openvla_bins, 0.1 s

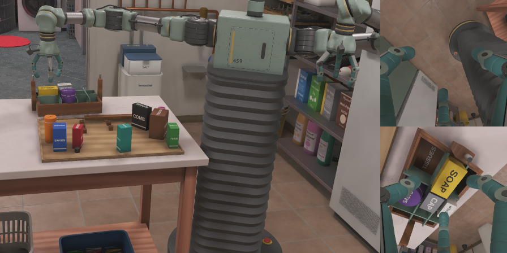R -579 -208 2078, -8 92 37, -39 -37 84, 76, tips 0 -46 147, 40 23 147, -40 23 147. L 481 -160 1684, -8 93 37, -97 1 -23, 92, tips 0 53 146, 47 -27 147, -46 -27 147. Base. Camera 1648, 8 -93 -37

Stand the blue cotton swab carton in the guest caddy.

137 135 113 128 125 126 137 128 128 128 128 128 128 128 128 128 128 128 128 128 128 128 164 128 128 128 128 128 128 128 128 128 128 128 128
